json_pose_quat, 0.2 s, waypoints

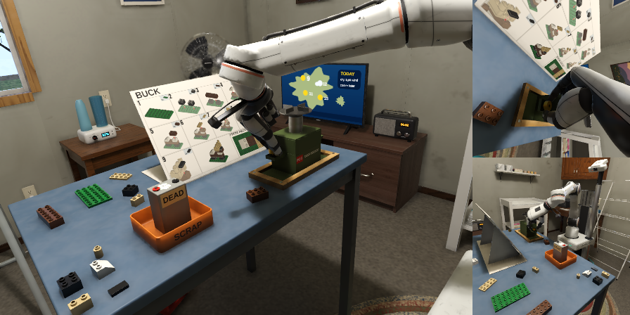R 614 102 98, -20 -47 -86, 92 -38 -1, 14, tips 21 42 176, 22 91 178, 9 64 89, -14 60 80, -32 59 72. Base. Camera 70 690 398, 71 -60 -37, -67 -74 -9
{"arm": {"position": [0.614, 0.102, 0.098], "rotation": [0.145, 0.801, 0.537, -0.222], "gripper": 0.014, "thumb": [0.021, 0.042, 0.176], "index": [0.022, 0.091, 0.178], "middle": [0.009, 0.064, 0.089], "ring": [-0.014, 0.060, 0.080], "little": [-0.032, 0.059, 0.072]}, "base": [0.000, 0.000, 0.000]}

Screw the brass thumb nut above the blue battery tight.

{"arm": {"position": [0.612, 0.103, 0.099], "rotation": [0.180, 0.694, 0.672, -0.185], "gripper": 0.015, "thumb": [0.021, 0.041, 0.176], "index": [0.022, 0.092, 0.178], "middle": [0.009, 0.062, 0.093], "ring": [-0.014, 0.058, 0.083], "little": [-0.031, 0.058, 0.074]}}
